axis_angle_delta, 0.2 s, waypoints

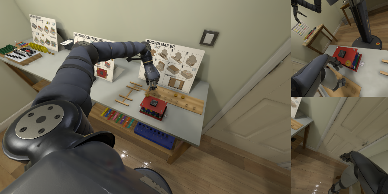R 358 -452 331, 0 0 -100, 100 0 0, 96, tips 15 -12 123, 21 106 124, 4 106 125, -13 107 122, -28 104 102. L 521 339 122, 1 2 -100, 41 91 2, 32, tips 15 -23 125, 24 -70 125, 6 -70 125, -10 -40 66, -22 -39 60. Base. Head 38 50. Camera 111 47 622, 50 40 -77, 62 -78 0

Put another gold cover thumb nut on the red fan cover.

right position: 0.0 0.0 0.0
left position: 3.4 1.4 0.0; rotation: -0.02 0.00 1.00 37.5; gripper: 3.2; thumb: 0.0 0.0 0.0; index: 0.0 0.0 0.0; middle: 0.0 0.0 0.0; ring: 0.0 0.0 0.0; little: 0.1 0.0 -0.1
base: 0.0 0.0 0.0
head: -0.2 0.0
